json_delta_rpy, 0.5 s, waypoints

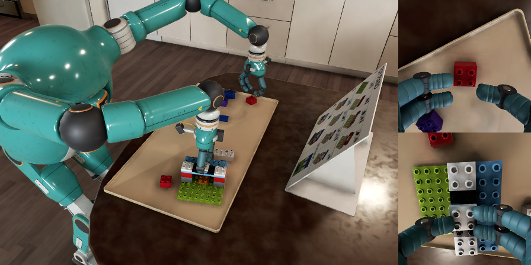R 553 -32 74, -5 -1 -100, -24 97 0, 19, tips 0 -19 130, 12 17 131, -12 17 131. L 543 448 49, 0 0 -100, 89 -46 0, 24, tips 0 21 129, 12 -20 131, -12 -20 131. Base. Camera 832 -648 722, -34 71 -62, 90 43 0

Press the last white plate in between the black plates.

{"right": {"position": {"x": 1.7, "y": 0.8, "z": -6.2}, "rotation": {"roll": -0.1, "pitch": 0.6, "yaw": 0.1}, "grip": 0.03, "thumb": {"thumb_x": 0.0, "thumb_y": 3.4, "thumb_z": -1.8}, "index": {"index_x": 0.0, "index_y": -3.0, "index_z": -1.1}, "middle": {"middle_x": 0.0, "middle_y": -2.0, "middle_z": -0.2}}, "left": {"position": {"x": 0.3, "y": 0.2, "z": 0.0}, "thumb": {"thumb_x": 0.0, "thumb_y": 0.2, "thumb_z": 0.1}, "index": {"index_x": 0.0, "index_y": 0.3, "index_z": 0.4}, "middle": {"middle_x": 0.0, "middle_y": 0.3, "middle_z": 0.3}}, "base": {"forward": 0.0, "left": 0.2, "turn_left": 0.0}}
